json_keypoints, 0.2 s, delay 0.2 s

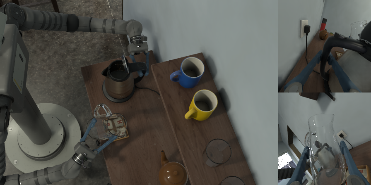R 477 -223 211, 64 70 32, 73 -43 -53, 112. L 667 96 147, 22 -95 -21, -96 -25 13, 12. Camera 550 -735 1903, 5 38 -92, 100 -1 5
{"right": {"points": [399.8, -306.6, 172.5, 428.3, -194.7, 246.1, 524.9, -251.1, 176.3]}, "left": {"points": [640.6, 210.1, 171.9, 651.3, 91.8, 148.8, 682.1, 99.7, 144.5]}}

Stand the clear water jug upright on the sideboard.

{"right": {"points": [418.7, -334.5, 145.8, 467.1, -226.4, 209.9, 548.7, -307.7, 168.7]}, "left": {"points": [640.7, 210.5, 172.1, 656.7, 93.4, 149.1, 675.9, 98.3, 146.2]}}
